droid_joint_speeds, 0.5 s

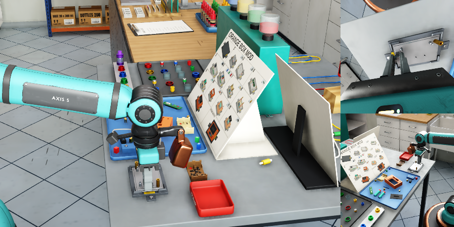R joints 6 -22 122 0 79 -8, 430 -36 31, 1 0 -100, -4 100 0, 15. Camera 354 -1066 756, 11 89 -45, 99 -12 1

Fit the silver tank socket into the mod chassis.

[0.00, -0.01, -0.03, 0.00, 0.04, 0.00, 0.73]
